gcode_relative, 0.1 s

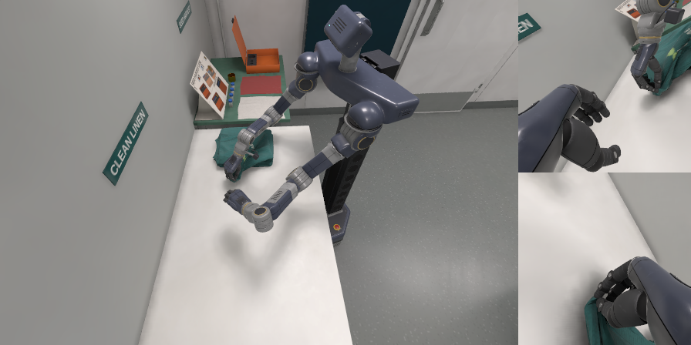R 535 -63 41, 0 0 -100, 92 38 0, 0, tips 16 47 121, 24 56 125, 3 54 125, -13 50 122, -28 52 110. L 573 171 167, 14 -40 -91, -31 85 -42, 44, tips 15 -18 124, 21 -76 125, 4 -76 125, -13 -77 122, -28 -79 109. Base. Camera 626 716 1030, -17 -60 -78, -94 34 -5

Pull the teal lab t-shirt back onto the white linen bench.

T1 G91 G1 X0.0 Y3.6 Z-2.0 A0.0 B0.0 C2.0 S0.0
T2 G91 G1 X0.0 Y0.0 Z0.0 A0.0 B0.0 C0.0 S43.4
